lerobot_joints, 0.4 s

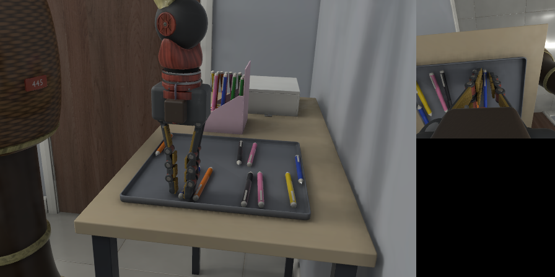R joints 8 50 26 84 1 19 70, 604 -79 29, 0 0 -100, -98 -20 0, 17. Torso joints 421. Base. Camera 893 -656 347, -36 87 -34, 92 39 2
{"j1.pos": 8.0, "j2.pos": 50.2, "j3.pos": 26.3, "j4.pos": 84.3, "j5.pos": 0.9, "j6.pos": 18.9, "j7.pos": 69.6, "grip.pos": 13, "t1.pos": 420.5, "forward.pos": 0.0, "left.pos": 0.0, "turn_left.pos": 0.0}

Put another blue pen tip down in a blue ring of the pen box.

{"j1.pos": 8.0, "j2.pos": 50.6, "j3.pos": 26.3, "j4.pos": 84.0, "j5.pos": 0.8, "j6.pos": 19.0, "j7.pos": 69.8, "grip.pos": 0, "t1.pos": 420.5, "forward.pos": -0.2, "left.pos": 0.1, "turn_left.pos": 0.0}
